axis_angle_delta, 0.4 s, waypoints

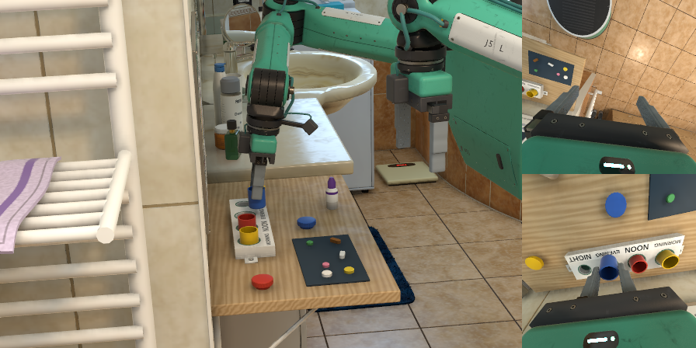R 560 -132 76, 16 -3 -99, 16 99 -1, 34. L 419 341 280, 0 0 -100, 0 100 0, 110. Camera 893 1429 661, -20 -92 -33, -97 23 -5

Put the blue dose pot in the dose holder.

right position: 2.5 -0.4 -0.7; rotation: -0.08 -0.99 0.09 0.4; gripper: 3.0
left position: 0.0 0.0 0.0
